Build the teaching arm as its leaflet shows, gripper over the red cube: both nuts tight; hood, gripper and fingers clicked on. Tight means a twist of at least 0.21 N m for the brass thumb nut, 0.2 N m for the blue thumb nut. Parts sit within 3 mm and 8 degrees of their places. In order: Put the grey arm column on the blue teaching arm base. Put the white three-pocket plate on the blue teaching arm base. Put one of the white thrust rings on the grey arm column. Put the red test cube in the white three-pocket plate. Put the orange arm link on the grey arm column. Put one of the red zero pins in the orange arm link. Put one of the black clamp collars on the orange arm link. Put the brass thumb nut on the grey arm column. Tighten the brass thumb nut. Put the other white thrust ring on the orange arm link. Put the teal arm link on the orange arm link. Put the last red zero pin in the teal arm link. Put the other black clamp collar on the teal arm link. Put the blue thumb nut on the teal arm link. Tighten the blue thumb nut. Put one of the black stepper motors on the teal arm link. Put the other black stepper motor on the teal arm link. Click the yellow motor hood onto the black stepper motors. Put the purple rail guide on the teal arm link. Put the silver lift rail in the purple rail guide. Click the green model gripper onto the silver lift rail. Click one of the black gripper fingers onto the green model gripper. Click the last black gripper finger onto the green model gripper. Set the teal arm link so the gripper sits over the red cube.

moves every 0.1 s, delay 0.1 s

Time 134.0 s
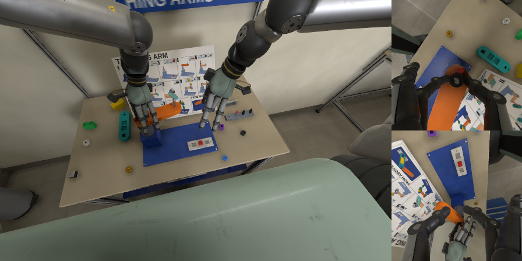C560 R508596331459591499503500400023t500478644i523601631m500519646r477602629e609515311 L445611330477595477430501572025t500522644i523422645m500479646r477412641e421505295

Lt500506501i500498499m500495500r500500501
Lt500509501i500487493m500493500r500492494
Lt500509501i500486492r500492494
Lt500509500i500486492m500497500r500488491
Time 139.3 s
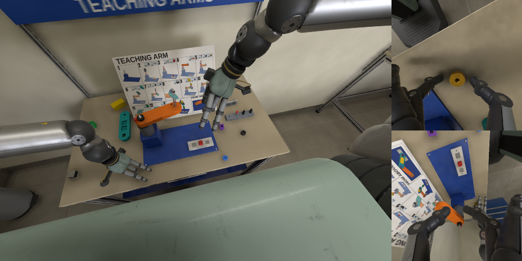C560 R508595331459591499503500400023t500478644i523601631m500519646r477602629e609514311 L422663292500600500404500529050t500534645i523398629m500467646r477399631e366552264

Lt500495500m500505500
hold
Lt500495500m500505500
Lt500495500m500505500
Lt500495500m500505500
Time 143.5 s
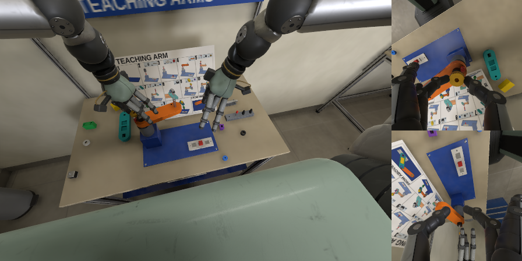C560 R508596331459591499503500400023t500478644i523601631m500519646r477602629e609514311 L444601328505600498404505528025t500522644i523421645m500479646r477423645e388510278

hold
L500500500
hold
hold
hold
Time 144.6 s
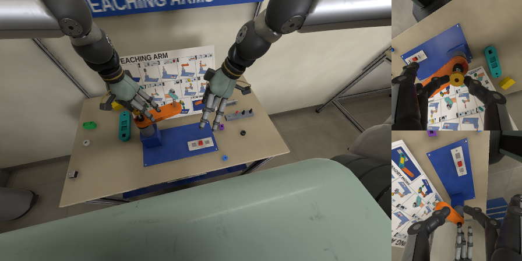C560 R508596331459591499503500400023t500478644i523601631m500519646r477602629e609514311 L445602331504600501404504528025t500522644i523421645m500479646r477423645e390511281

hold
L500500499
hold
hold
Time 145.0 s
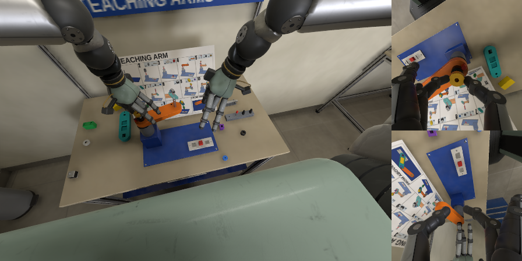C560 R508596331459591499503500400023t500478644i523601631m500519646r477602629e609514311 L445604330503600502404502529025t500522644i523421645m500479646r477423645e389512281

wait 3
L500501498
L500503498501500501500
L500504499
L500504499
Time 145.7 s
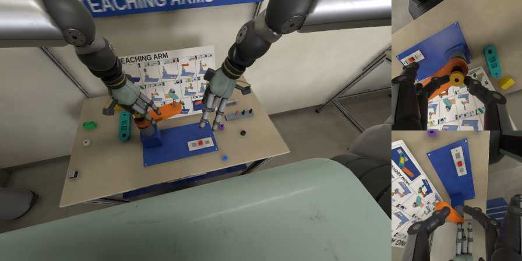C560 R508596331459591499503500400023t500478644i523601631m500519646r477602629e609514311 L445606330502600503404501529025t500522644i523421645m500479646r477423645e389512281

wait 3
L500500499
hold
hold
L500499499499500501500t500488496m500519493
L500499498498500501500t500496499m500507498
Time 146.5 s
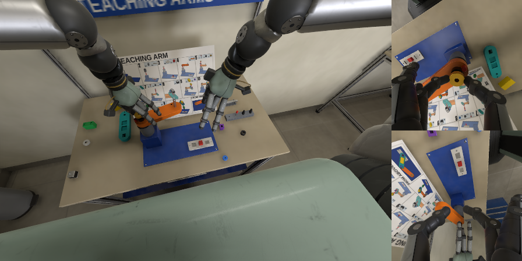C560 R508596331459591499503500400023t500478644i523601631m500519646r477602629e609514311 L445607330502600503404501529025t500522644i523421645m500480646r477423645e389513282

L500499498498500501500t500501500m500499500
L500499498498500501500
Lm500499500
Lt500501500m500499500
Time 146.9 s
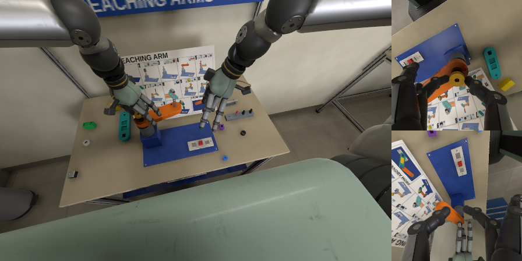C560 R508596331459591499503500400023t500478644i523601631m500519646r477602629e609514311 L445606330501600500404501529029t500524645i523421645m500478646r477423645e391512283

Lt500503500i500497499m500497500r500497499
Lt500504500m500496500
Lt500504500i500498499
Lt500502500i500492495r500490495
Li500489493r500484491
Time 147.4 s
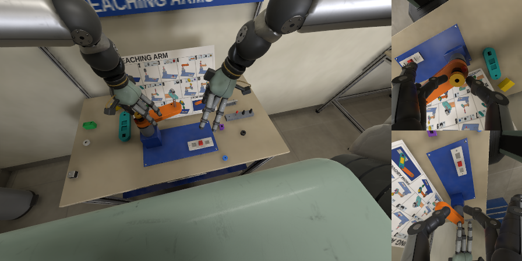C560 R508596331459591499503500400023t500478644i523601631m500519646r477602629e609514311 L445606330500600500404501529036t500528645i523419644m500474646r477421644e391512283

Li500487492m500499500r500484490
Li500487491r500487491
Li500490492r500491493
R500499499500501500500t500498500m500503500 Lr500494495
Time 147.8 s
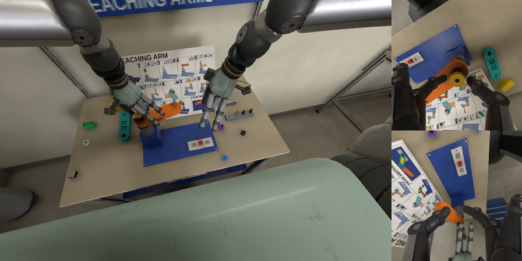C560 R508596331459591499503500400023t500478644i523601631m500519646r477602629e609514311 L445606330500600500404501529038t500528645i523405636m500473646r477404635e391512283

R501499501499503500500t500494500m500506500 Li500496496
R503499504497506500500t500491500m500509500 L500500500500497500500r500498498
R505500508494510501500t500489500m500511500 L500500500500479500500i500493494
R506500511491515501500t500488500m500512500 L500500499500459500500e503498501
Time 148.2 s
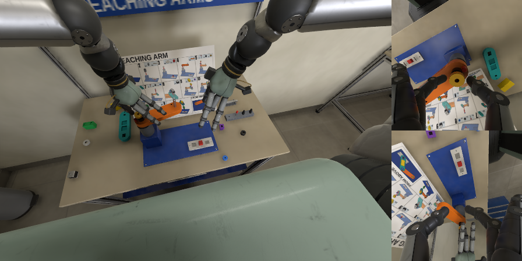C560 R509596332459591499498498400032t500474645i523601631m500524646r477602629e610515311 L445606330501600500404501527038t500528645i523403634m500473647r477398630e391512283

R508500514488520501500t500487500m500512500 L500499499500451500500i500496496e505494500
R508499516485525500500t500487500m500512500 L500498499500449500500
R505501517483528500500t500487500m500512500 L500499499500450500500e500504502
R500503517482530500500t500487500m500512500 L499500499499449500500e503496500
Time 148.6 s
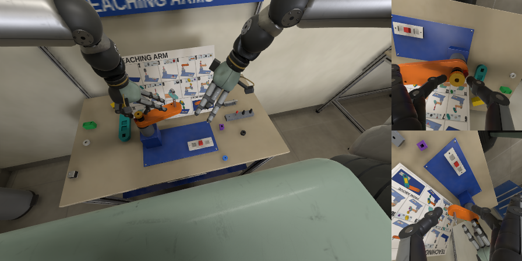C560 R512596339457590495469480407059t500461645i523601631m500538647r477602629e611518311 L445606330500600500408500460038t500528645i523398630m500473647r477398629e391512283

R495505515481531499500 L499500499500449500500
R490506511481531499500 L499499498500450500500t500498500m500502500e498505502
R486508509480531498500 L499499498500449499500t500495500m500505500
R485507506480530498500 L500499499500453499500
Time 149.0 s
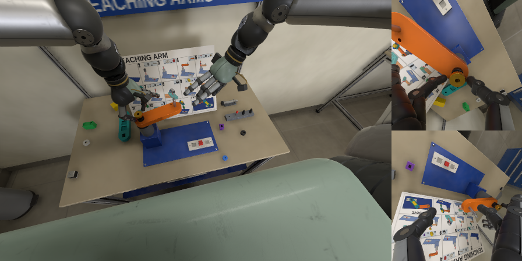C560 R510598346455589489432458440082t500449645i523601631m500549647r477602629e608521315 L445606330500600500463500407038t500528645i523398629m500473647r477397629e391512283

R485507504480530498500e487507512 L499500499500471500500t500495500m500505500e500504502
R485507504480531497500 L500500498500490500500t500499500m500502500
R485507503479530496500 Lt500494498i500502502m500509497r500503502
R484507502479529496500 L500499499500504500500t500488496i500504504m500517493r500506505
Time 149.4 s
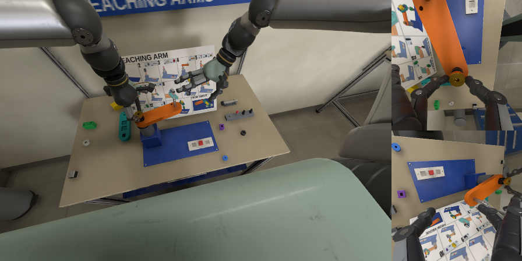C560 R503601348453586483413451492083t500449645i523601631m500550647r477602629e603524320 L445606330500600500507500400029t500525645i523398629m500478647r477397629e391514283

R483507503479530496500 L500499499500523500500t500485494i500506505m500523490r500506505
R483508502479530495500 L500499499500544500500i500506505r500506505e504493500
R484508502479528494500 L500499499501553500500t500484495i500506505m500522492r500506505
R484507502480526494500 L500498499501554500500i500506505r500507505
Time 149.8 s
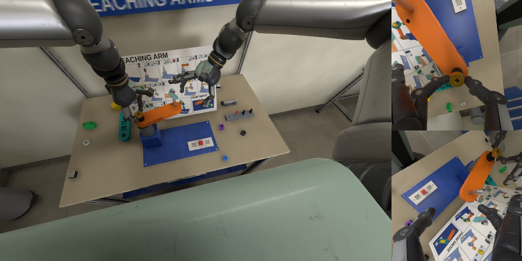C560 R496605349450584477419464546084t500449645i523601631m500550647r477602629e597530325 L445607330500600499473499404026t500523644i523403634m500480645r477404634e392513283

R484507502482524495500 L500498499500555500500i500507505r500507504e506491499
R485506502485520496500 L500499499500555500500t500485495m500523491r500507504
R487505501488516496500e485507507 L500499499501555500500r500507504
R489505500491512497500e487503505 L500499499501555500500i500504502r500507504
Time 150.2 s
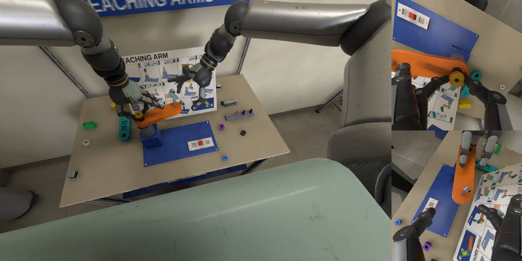C560 R489609351448581473439488578084t500449645i523601631m500550647r477602629e591536330 L445607330500600499411500455025t500522644i523410639m500479646r477412640e393509282

R491503500494508498500e491504504 L500499499501554500500i500505503r500507504e508490499
R495502500496506498500 L500499499500554500500i500505503r500507503
R498501500498503499500 L500499499500555501500i500505503
L500499499501554500500e508491499
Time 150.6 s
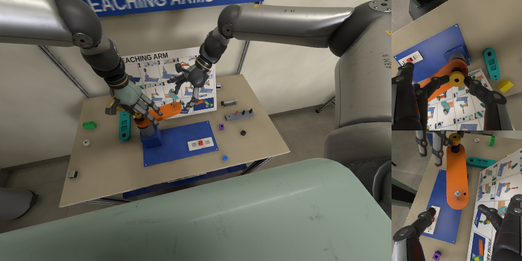C560 R485610351448580471451500587084t500449645i523601631m500550647r477602629e587537331 L445607330500600500407501536025t500522644i523415642m500479646r477420644e395505281

L500499499501555500500
L500499499501555500500e504497500
L500499499500554500500e501501502
L500499499500555500500
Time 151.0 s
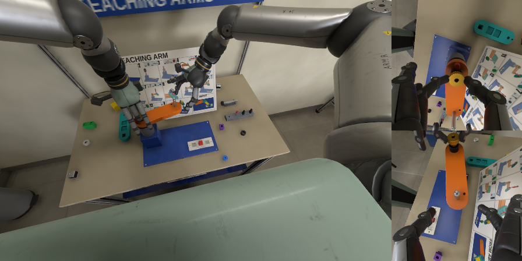C560 R485610352448580471451500587084t500449645i523601631m500550647r477602629e587537332 L445607330500600500464500593025t500522644i523418644m500479646r477423645e398502280

L500499499501555500500e500502502
L500499499501554500500
L500499499501555500500
L500499499501555500500e500503502
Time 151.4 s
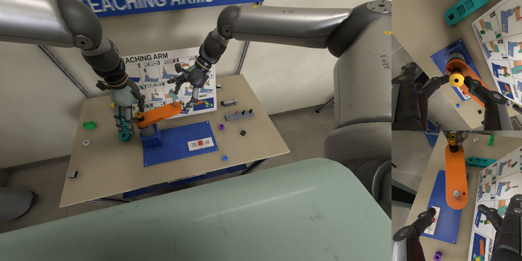C560 R485611352448580471451500587084t500449645i523601631m500550647r477602629e587538332 L445607330500600499544500590025t500522644i523418644m500479646r477423645e398502280

L500499499501554500500
L499499499500555500500e500502502
L500499499501556500500e501502502
L500499499501556500500
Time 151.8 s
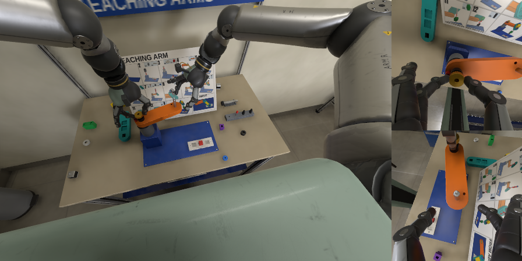C560 R485610352448580471451500587084t500449645i523601631m500550647r477602629e587537332 L445607330500600499596500528025t500522645i523418644m500479646r477423645e398502280

L500499499501555500500e501502502
L500499499500554500500t500489496m500518493
L500499499500555500500t500496499m500506498
L500499499501551500500t500501500m500499500
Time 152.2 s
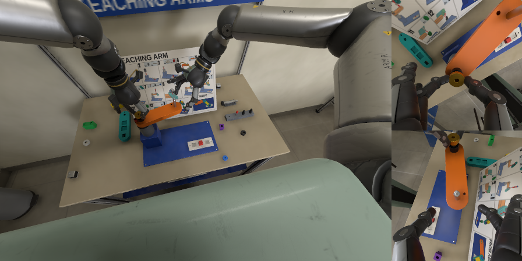C560 R485610352448580471451500587084t500449645i523601631m500550647r477602629e587537332 L445607330500600500585500447026t500522645i523418644m500479646r477423645e398501280

L500499499500532500500
L500499499500511500500m500499500
Lt500501500
Lt500503500i500499499m500497500r500498499
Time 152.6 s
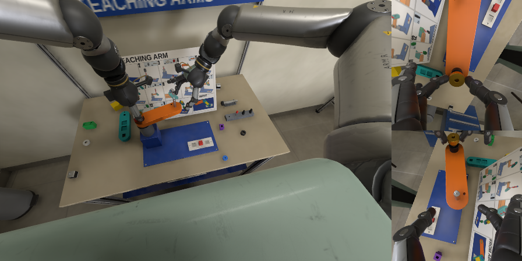C560 R485610352448580471451500587084t500449645i523601631m500550647r477602629e587537332 L445607330500600500549500413030t500525645i523418644m500477646r477423645e400499280

Lt500504500m500496500
Lm500497500
R499499498 Li500492496r500492496
R498499498 Li500487492m500499500r500488493
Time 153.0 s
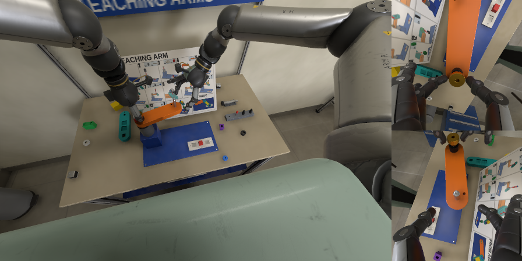C560 R485610351448580471451500587084t500449645i523601631m500550647r477602629e587537331 L445607330500600500550500413036t500528645i523418643m500474646r477421644e400499279

Li500487492r500483490
Li500490492
Li500493494r500491494
Li500494495r500493495
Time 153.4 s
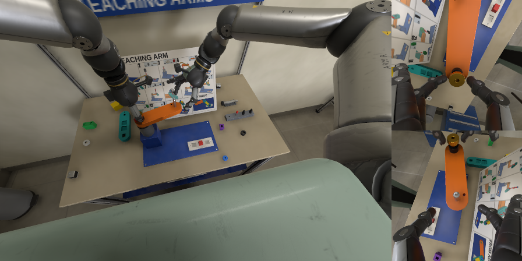C560 R484610351448580471451500587084t500449645i523601631m500550647r477602629e587538332 L445607330500600500550500413038t500529645i523405635m500473646r477405635e400499279

R499500498t500503500i500502498m500499500 L500499498500488500500i500495496r500494495
R497503498t500507500i500501499m500493500r500500501 L500499498500468500500
R493507496t500502500i500502498m500498500r500501500 L499500499500454500500
R490510494501501499500t500503500i500502498m500496500r500500501 L499500499500449500500
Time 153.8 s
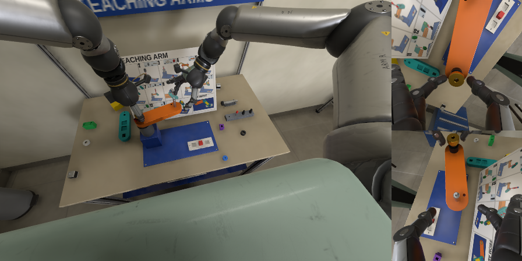C560 R484611351448580471451500587080t500451645i523601631m500548647r477603629e586538332 L445607330500600500568500427038t500529645i523398630m500473646r477399631e398501280

R488512493501501498500t500499500i500503497m500501500 L500500498499448500500
R488512493 L500499499500448500500r500497498e497508504
R491510494501500499500t500501500i500502498m500497500 L500499499500449500500
R494506496t500505500m500493500 L501499499500450500500r500496496
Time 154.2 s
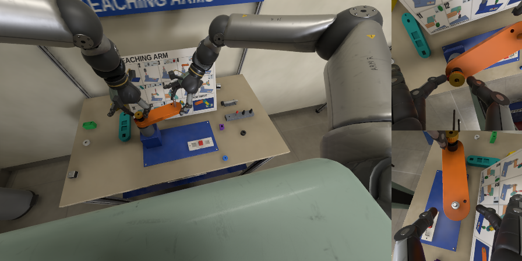C560 R479616349449581472452500588077t500452645i523600631m500546647r477602630e583541333 L445607330500600500600500496038t500529645i523397629m500473646r477401632e396505281

R496503497t500508500m500489500 L500500498500449500500r500498498
Rt500511500i500503497m500489500 L500499499500448500500e497508503
Rt500511500m500495500 L500499499500449500500
Rt500504500m500495500 L501499499500449500500
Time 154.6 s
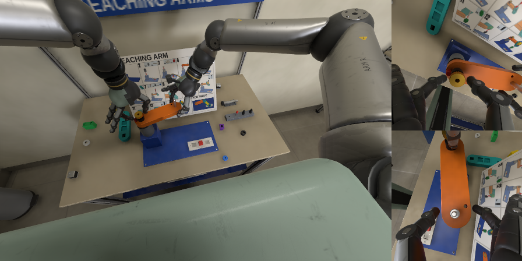C560 R477618348449582472452500588061t500458645i523599632m500537647r477602630e581542334 L445607330500600500574500567038t500529645i523397629m500473646r477398629e393509282

Rt500505500 L501499499500448500500
Rt500503500i500503497m500494499 L500500499499449500500e499507504
Rt500510498i500501499m500485497r500497503 L500500499499449500500
Rt500515497i500497502m500476494r500494505 L500500498500449500500e502498500
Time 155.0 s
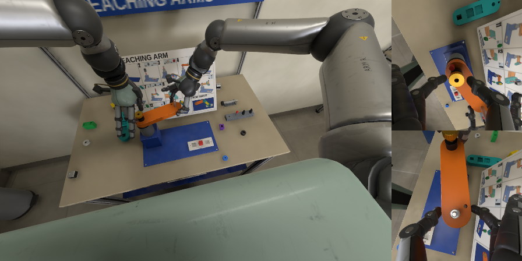C560 R477618348449582473452500588053t500463645i523599632m500534647r477602630e581541334 L445607330500600500505500600038t500529645i523397629m500473646r477398629e392512283

Rt500516496i500495504m500476493r500494505 L500499498500449500500
Rt500517496i500495504m500475493r500494505 L501498499500449500500e500503502
Rt500516497i500496502m500477494r500494505 L500499499500449500500e502498501
Rt500514498i500498502m500479495r500493505 L500499499500449500500e503496500
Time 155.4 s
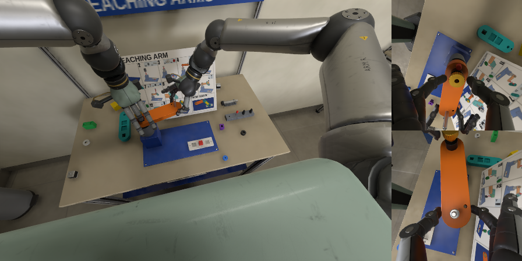C560 R477618348449582473452500588050t500464645i523592638m500532646r477596634e581541334 L445607330500600500433500575038t500529645i523397629m500473646r477398629e392512283

Rt500513498i500498501m500481496 L500499499500449500500
Rt500512498i500494503m500482496 L501500499500449500500e499506503
Ri500495503r500496502 L500500499500449499500e502497500
Rt500511498i500494503m500483496r500496503 L500499499500449499500
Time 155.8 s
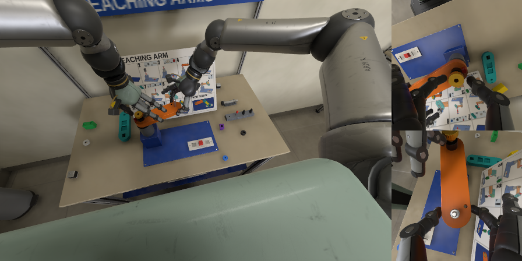C560 R477618348449582473452500588051t500464645i523588640m500532647r477589639e581541334 L445607330500600500400500506038t500529645i523397629m500473646r477398629e392513283

R501499498i500495503r500495503 L500499498499448500500e500504503
R502500497500501500500m500484496 L500500498499448500500e504498502
R502501496500502500500i500496502r500500499 L501499499500449500500e503496500
R502502496500503500500i500498501r500500499 L501499498500450500500
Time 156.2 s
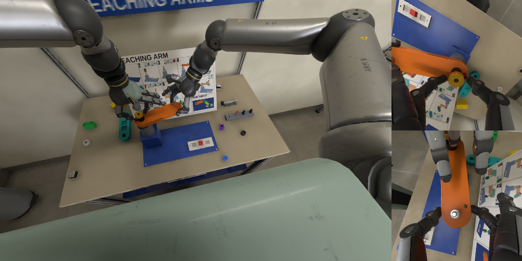C560 R477619348449582473453500588051t500464645i523582644m500533646r477584643e582542334 L445607330500600499425500433038t500529645i523397629m500473646r477398629e392512283

R502502496500503500500m500483496r500498501 L501499498500449500500t500496500m500503500e498508503
R502503496500502499500t500512498i500499500m500482496r500495503 L499500499500448500500t500495500m500504500
R502503496500502499500m500481496r500494503 L500499500500460500500t500495500m500504500
Rr500497501 L500499499500481500500t500495500m500504500
